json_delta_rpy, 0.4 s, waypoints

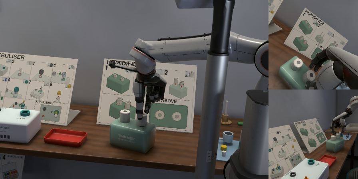R 393 313 152, 1 1 -100, 97 -24 0, 45, tips 21 33 176, 34 99 178, 9 99 178, -14 57 91, -30 54 82. Camera -992 379 688, 95 -2 -31, -1 -100 5

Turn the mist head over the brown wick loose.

{"arm": {"position": {"x": 1.5, "y": -0.4, "z": -3.2}, "rotation": {"roll": -0.6, "pitch": -0.4, "yaw": -48.8}, "thumb": {"thumb_x": -0.1, "thumb_y": 0.2, "thumb_z": 0.0}, "index": {"index_x": 0.0, "index_y": 0.1, "index_z": 0.0}, "middle": {"middle_x": -0.1, "middle_y": 0.6, "middle_z": 0.0}, "ring": {"ring_x": 0.0, "ring_y": 0.0, "ring_z": 2.2}, "little": {"little_x": -0.1, "little_y": 1.3, "little_z": 2.5}}}
